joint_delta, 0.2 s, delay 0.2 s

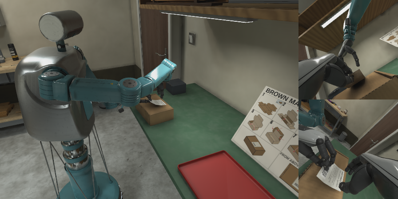R joints 87 13 -75 64 102 -70 -45, 550 9 990, -1 0 -100, -1 100 0, 35, tips 15 22 124, 21 72 125, 4 72 125. L joints 27 7 -69 109 -68 -84 81, 479 5 964, 83 4 -56, -54 -21 -81, 0, tips 15 -42 124, 22 -51 125, 4 -52 125. Torso joints 306. Base. Camera 341 -1019 1496, 12 88 -46, 99 -16 -5

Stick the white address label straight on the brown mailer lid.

R458480490489471539491501t500500500i500500500m500500500 L490506482466459505543500t502483493i498512494m500506497 B500500500
